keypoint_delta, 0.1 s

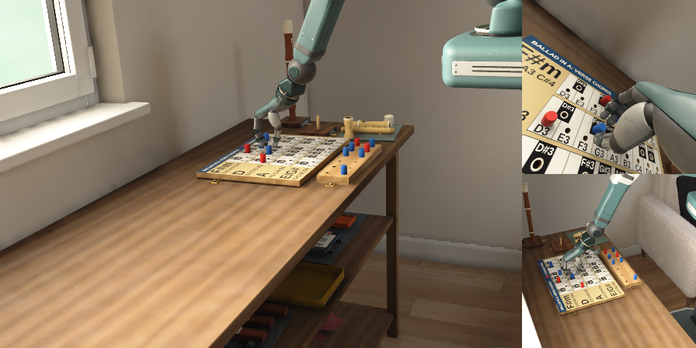R -10 484 1768, 0 100 0, -78 0 63, 24, tips 15 27 124, 24 66 126, 7 66 125. Base. Camera 1318, -2 31 95, 100 7 0

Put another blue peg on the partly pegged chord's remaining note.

R517482479504500497497500502t501499500i500500500m500501500 B500500500
